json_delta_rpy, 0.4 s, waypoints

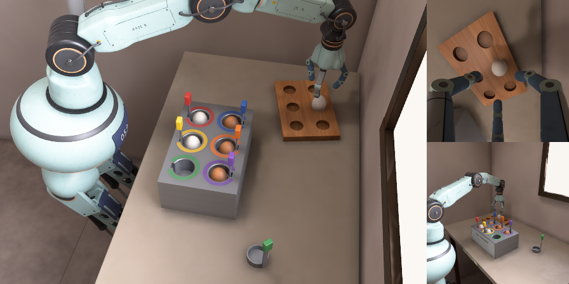R 650 149 116, -2 0 -100, 64 -76 -1, 68, tips 0 -42 146, 37 21 146, -36 21 146. Base. Camera 446 -960 1088, -7 66 -75, 99 10 -1

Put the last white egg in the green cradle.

{"arm": {"position": {"x": 4.8, "y": 4.9, "z": -20.9}, "rotation": {"roll": 0.3, "pitch": -0.4, "yaw": -0.1}, "thumb": {"thumb_x": 0.0, "thumb_y": 0.2, "thumb_z": 0.0}, "index": {"index_x": 0.1, "index_y": 0.2, "index_z": 0.0}, "middle": {"middle_x": 0.6, "middle_y": 0.1, "middle_z": -0.1}}, "base": {"forward": -0.1, "left": -0.1, "turn_left": 0.0}}
